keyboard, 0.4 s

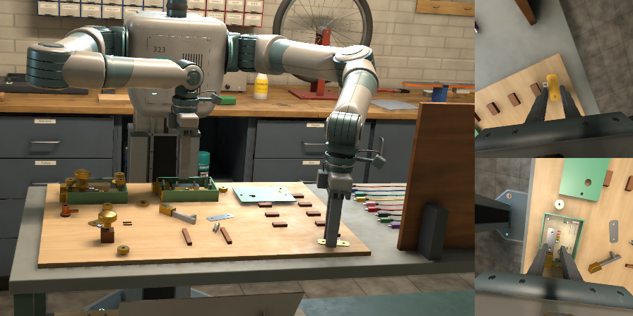R -107 528 1622, 1 100 0, 26 0 -96, 32. L 255 577 1357, 0 100 0, -4 0 -100, 32. Base. Camera 1481, 2 28 96, 100 -7 0

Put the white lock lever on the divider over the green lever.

R> a58 r5 s79 q12 z6 L> r1 s1 x17
